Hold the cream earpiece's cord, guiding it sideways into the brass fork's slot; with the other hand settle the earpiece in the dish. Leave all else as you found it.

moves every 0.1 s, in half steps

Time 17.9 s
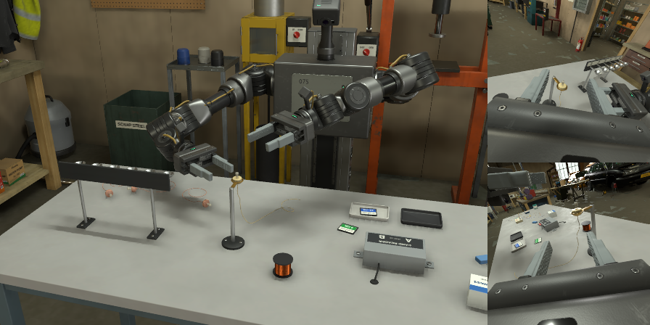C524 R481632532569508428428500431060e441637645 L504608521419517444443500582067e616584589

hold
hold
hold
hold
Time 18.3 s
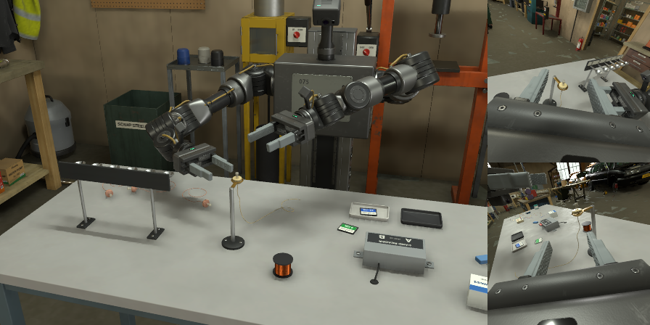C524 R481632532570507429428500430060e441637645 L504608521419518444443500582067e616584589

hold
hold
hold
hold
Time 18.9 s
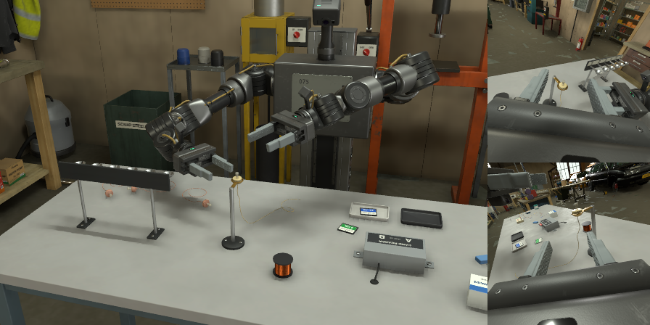C524 R481632532570507429428500430060e441637645 L504608521419518444443500582067e616584589

done
